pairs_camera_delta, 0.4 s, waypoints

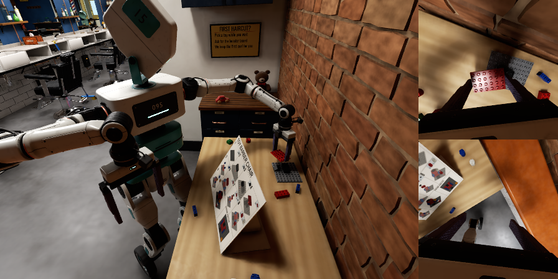R -202 191 659, 5 85 53, -72 39 -57, 128. L 397 81 1242, 4 85 53, 37 48 -80, 95. Base. Camera 819, -5 -85 -53

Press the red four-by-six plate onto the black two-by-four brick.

L: position x=+13 y=+14 z=-31 rotation rx=+0.7 ry=+14.5 rz=+8.8 grip=-10 | base forward=+0 left=+0 turn_left=+0.0
